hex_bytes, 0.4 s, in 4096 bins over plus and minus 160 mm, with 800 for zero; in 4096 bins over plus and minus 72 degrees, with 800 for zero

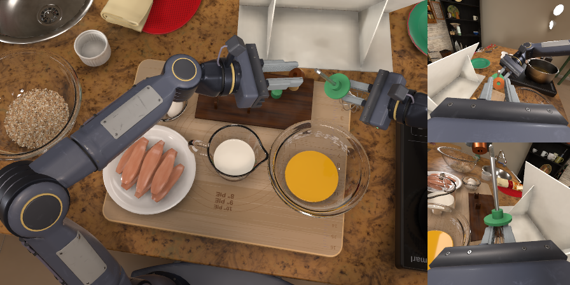R 257 830 416, -75 43 50, 36 -37 86, 17. L 136 720 392, 94 28 18, 19 -1 -98, 24. Base. Camera 1914, -2 94 33, 100 2 0

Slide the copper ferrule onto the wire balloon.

8027FE803800800800FFF86C801857800800800FFF800800800
